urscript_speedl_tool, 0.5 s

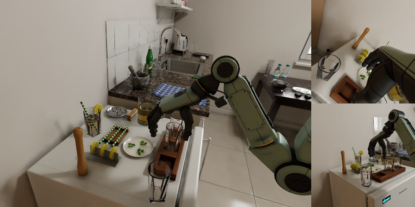R 77 352 486, 0 100 1, -99 0 15, 84, tips 19 4 148, 27 108 150, 5 107 150, -16 108 146. Camera 527, 4 45 89, 100 -9 0

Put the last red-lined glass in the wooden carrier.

speedl(in_tool([0.184, 0.025, 0.018, -0.01, -0.01, 0.10]), a=5)
rq_move(68)
set_thumb([0.000, 0.000, 0.000])
set_index([0.000, 0.000, 0.000])
set_middle([0.000, 0.000, 0.000])
set_ring([0.000, 0.000, 0.000])
